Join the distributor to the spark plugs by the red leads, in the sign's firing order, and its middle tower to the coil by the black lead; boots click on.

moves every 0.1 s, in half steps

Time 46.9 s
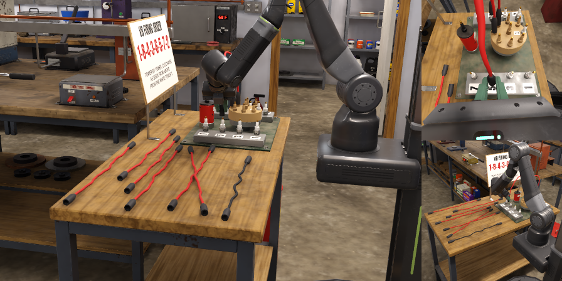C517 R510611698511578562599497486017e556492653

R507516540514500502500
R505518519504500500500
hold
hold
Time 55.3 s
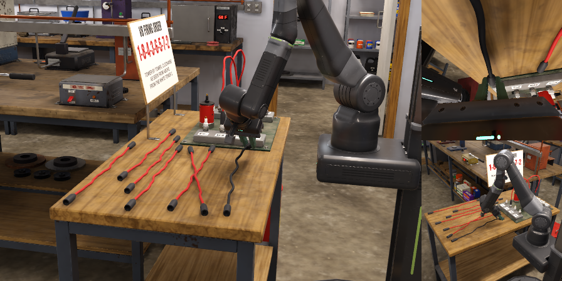C517 R533628657527579555410501544017e554498626

R517476557465558515500
R514480558465560520500
R511478561465560524500
R505474563465558531500
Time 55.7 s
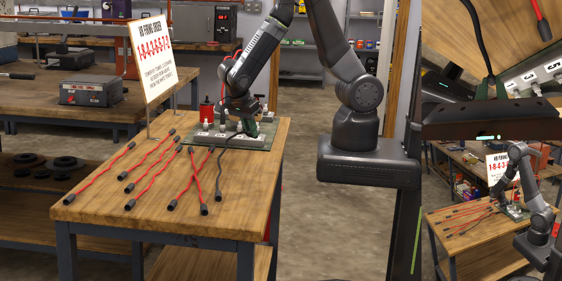C517 R536624670531594517438507578017e562489648

R502470571467554536500
R502464581469550541500
R501458592475544548500
R502452601479538554500
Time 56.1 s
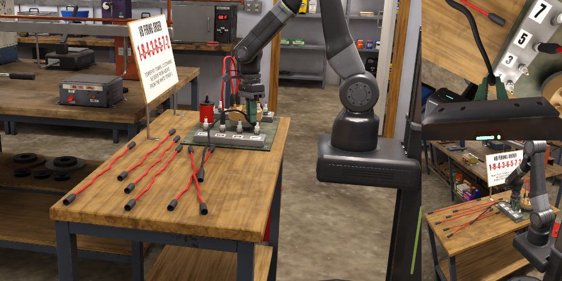C517 R535616687501599486468513594017e578481665

R504448606486530557500
R505448609493526556500
R508454612500526555500
R509460615504528552500
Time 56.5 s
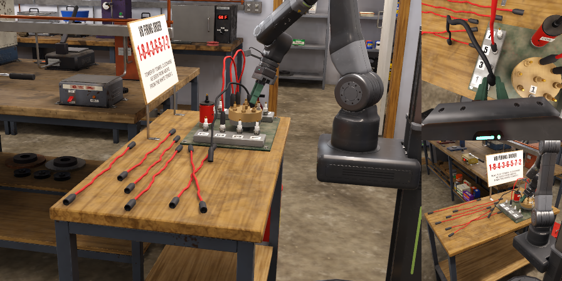C517 R536605712456588484484510598017e594478674

R511468611509528545500
R508476602510526537500
R499486578509522526500
R488500552506514516500
